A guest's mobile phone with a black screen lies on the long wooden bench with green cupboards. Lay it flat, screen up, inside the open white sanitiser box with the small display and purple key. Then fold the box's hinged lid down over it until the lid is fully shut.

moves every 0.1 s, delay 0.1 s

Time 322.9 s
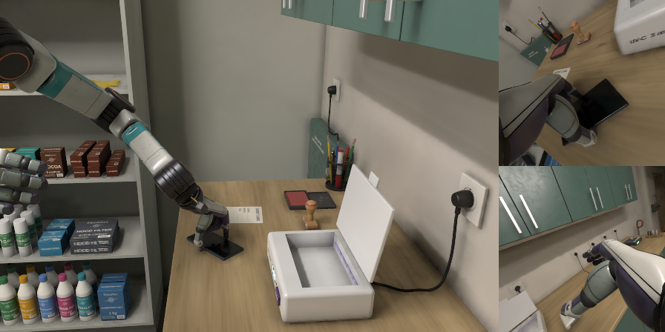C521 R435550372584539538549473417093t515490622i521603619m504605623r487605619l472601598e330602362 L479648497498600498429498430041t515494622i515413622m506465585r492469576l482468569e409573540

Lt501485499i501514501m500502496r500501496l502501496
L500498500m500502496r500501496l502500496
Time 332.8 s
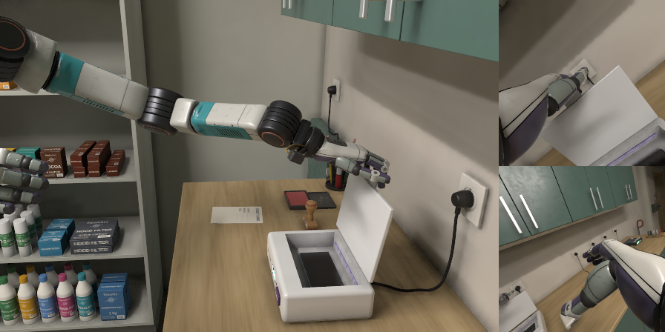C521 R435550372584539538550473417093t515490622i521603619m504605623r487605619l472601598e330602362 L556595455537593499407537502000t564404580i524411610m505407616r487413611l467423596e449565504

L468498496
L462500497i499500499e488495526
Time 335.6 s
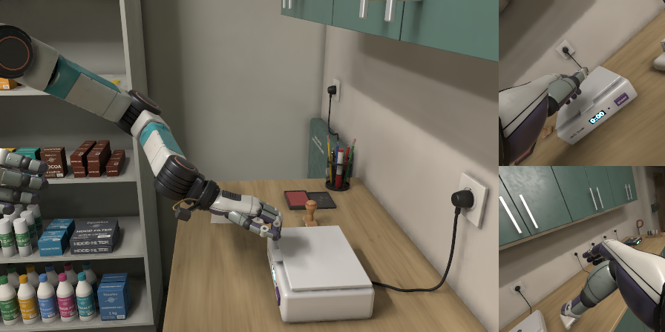C521 R435550372584539538550473417093t515490622i521603619m504605623r487605619l472601598e330602362 L503619452535594499406535501000t564404580i523412609m505408616r487413611l467424596e430568529

L468472506
L467478506e501474515
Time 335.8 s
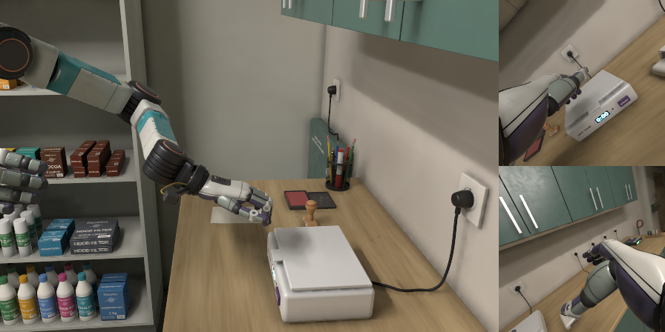C521 R435550372584539538550473417093t515490622i521603619m504605623r487605619l472601598e330602362 L496612453535594499406535501000t564404580i523412609m505408616r487413611l467424596e429563533

L472485505
L480491503
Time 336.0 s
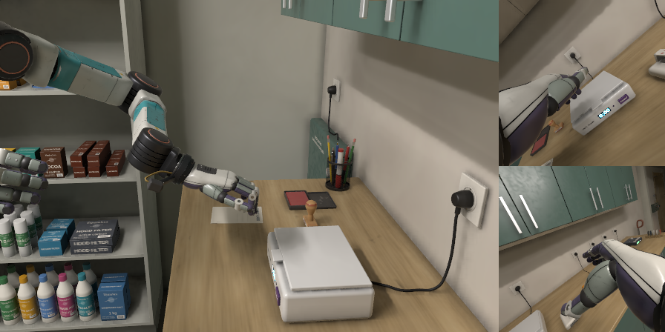C521 R435550372584539538550473417093t515490622i521603619m504605623r487605619l472601598e330602362 L489608454535594499406535502000t564404580i523412609m505408616r487413611l467424596e430558536

L489496502
hold
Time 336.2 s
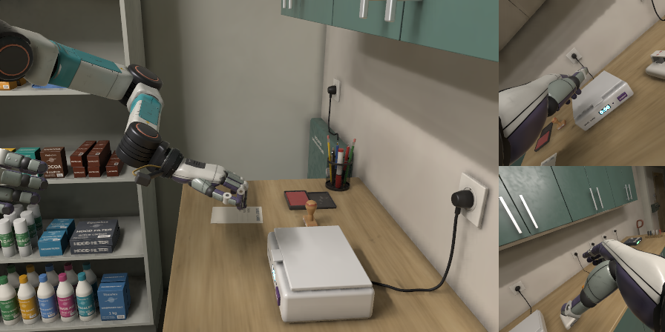C521 R435550372584539538550473417093t515490622i521603619m504605623r487605619l472601598e330602362 L485606455535594499406535502000t564404580i523412609m505408616r487413611l467424596e429557537

hold
hold
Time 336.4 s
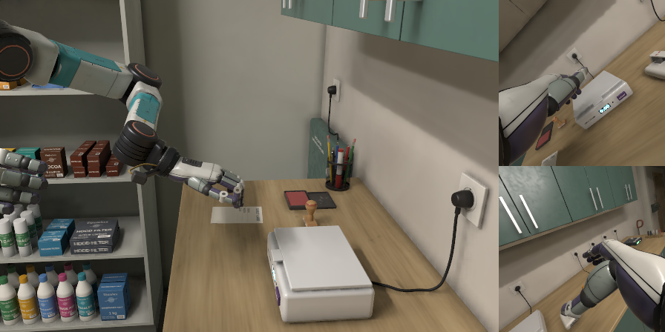C521 R435550372584539538549473417093t515490622i521603619m504605623r487605619l472601598e330602362 L485606455535594499406535501000t564404580i523412609m505408616r487413611l467424596e429557537

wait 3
L500499501
hold
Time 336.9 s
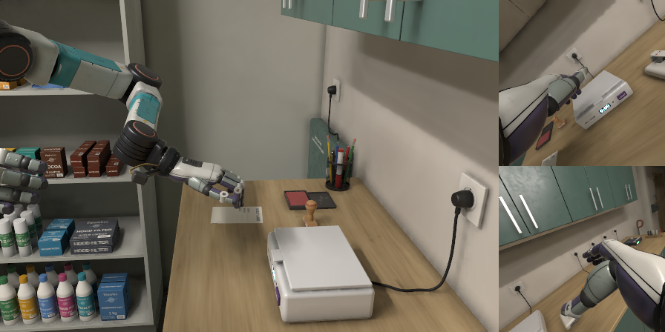C521 R435550372584539538549473417093t515490622i521603619m504605623r487605619l472601598e330602362 L485606455534594499406534501000t564404580i523412609m505408616r487413611l467424596e429556537

hold
hold
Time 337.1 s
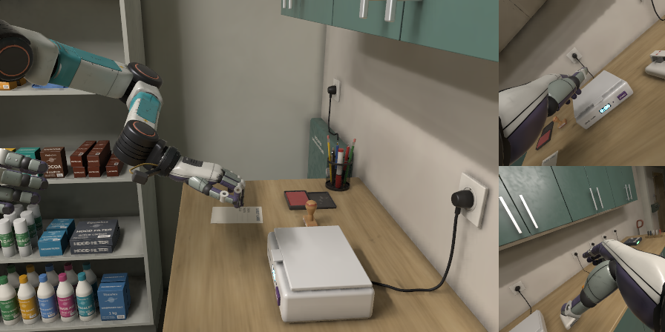C521 R435550372584539538549473417093t515490622i521603619m504605623r487605619l472601598e330602362 L485606455534594499406534502000t564404580i523412609m505408616r487413611l467424596e430556537

hold
hold
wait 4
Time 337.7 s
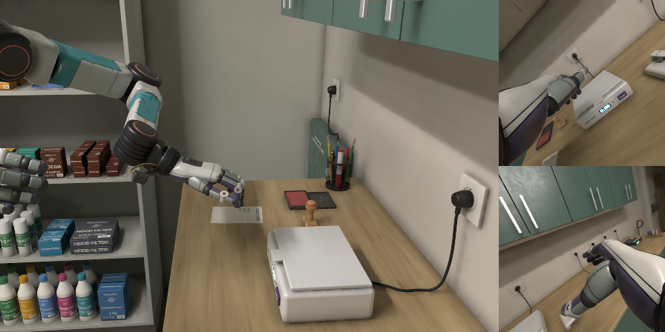C521 R435550372584539538549473417093t515490622i521603619m504605623r487605619l472601598e330602362 L485606455534594499406534502000t564404580i523412609m505408616r487413611l467424596e430556537

hold
hold
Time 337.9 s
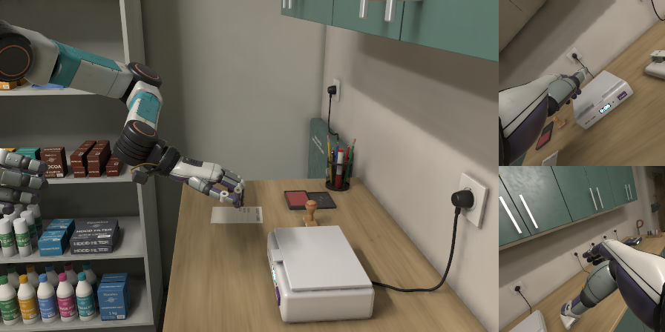C521 R435550372584539538549473417093t515490622i521603619m504605623r487605619l472601598e330602362 L485606455534594499406534502000t564404580i523412609m505408616r487413611l467424596e430556537

hold
hold
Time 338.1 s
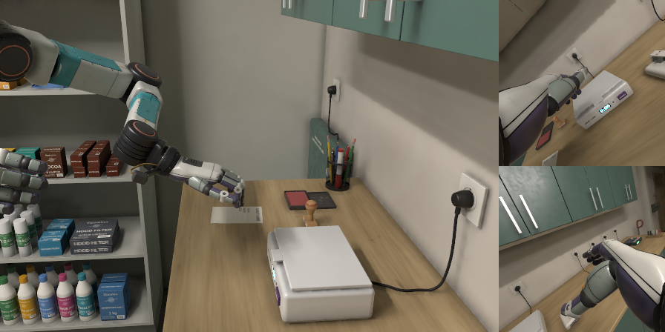C521 R435550372584539538549473417093t515490622i521603619m504605623r487605619l472601598e330602362 L485606455534594499406534502000t564404580i523412609m505408616r487413611l467424596e430556537

hold
hold
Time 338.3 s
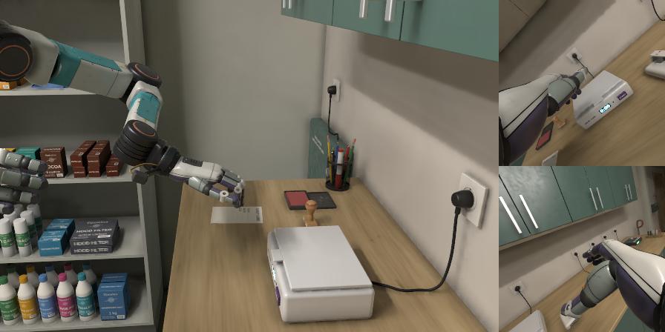C521 R435550372584539538549473417093t515490622i521603619m504605623r487605619l472601598e330602362 L485606455534594499406534502000t564404580i523412609m505408616r487413611l467424596e430556537

done
